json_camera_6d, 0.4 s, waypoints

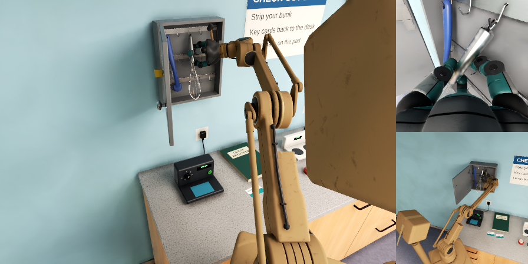R -18 -336 1062, -95 1 33, 32 -9 94, 30, tips 0 -21 124, 24 14 121, -24 14 120. Camera 919, 0 -84 -54
{"arm": {"position": [-0.018, -0.336, 1.062], "rotation": [-0.038, -0.996, -0.083, 0.324, -0.091, 0.942], "gripper": 0.030, "thumb": [0.000, -0.021, 0.124], "index": [0.024, 0.014, 0.121], "middle": [-0.024, 0.014, 0.120]}}

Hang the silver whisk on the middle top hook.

{"arm": {"position": [-0.015, -0.338, 1.072], "rotation": [-0.099, -0.977, -0.188, 0.376, -0.211, 0.902], "gripper": 0.015, "thumb": [0.000, -0.001, 0.114], "index": [0.013, 0.007, 0.115], "middle": [-0.014, 0.008, 0.114]}}
